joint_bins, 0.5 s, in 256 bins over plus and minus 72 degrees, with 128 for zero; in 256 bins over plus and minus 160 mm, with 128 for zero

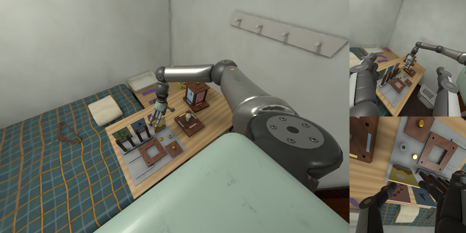R joints 76 42 -93 82 -72 -2 13, 565 -242 222, -1 14 -99, -44 89 13, 47, tips 0 -34 145, 23 97 134, 0 31 146, -23 101 131. L joints -9 134 -65 130 77 42 -158, 374 318 579, 51 -85 -9, -78 -51 38, 126, tips 0 76 145, 23 -74 147, 0 -74 147, -23 -74 147. Torso joints 930. Base. Head -35 53. Camera 116 -41 868, 49 -34 -80, -57 -82 0

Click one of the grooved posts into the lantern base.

135 117 119 127 134 134 73 96 128 128 128 128 127 129 128 128 128 128 128 128 128 128 128 128 128 128 128 255 128 128 128 128 128 128 128 128 128 128 128 128 128 128 128 128 128 128
